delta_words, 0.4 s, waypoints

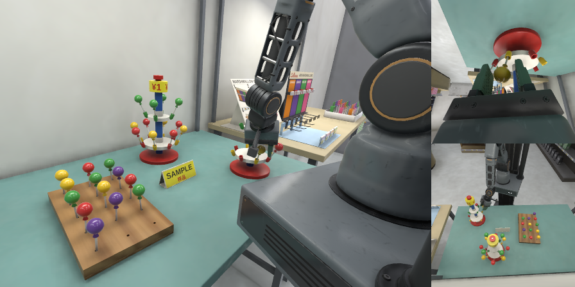R 162 247 664, 17 89 43, -97 9 22, 44. Base. Camera 365, 2 34 94, 100 -7 0

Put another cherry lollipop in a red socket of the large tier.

R left 20 up 32 near 20 tipnear 1 ccw 2 tipright 1 B500500500
